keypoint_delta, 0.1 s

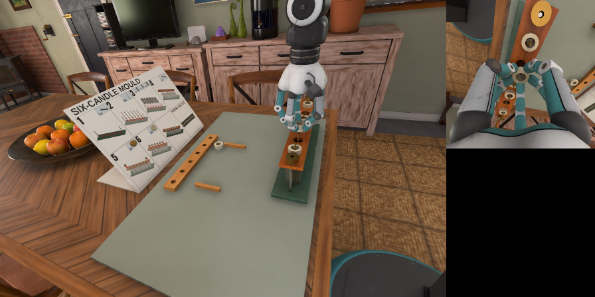R 160 280 496, 1 100 0, -51 1 86, 27, tips 0 -21 146, 21 -6 146, 13 18 146, -13 16 146, -20 -7 147. Base. Camera 455, -7 56 83, 99 12 0

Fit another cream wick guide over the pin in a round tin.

R500517499493501513508500488t500508496i488505494m494489494r506491495l513503494 B500500500
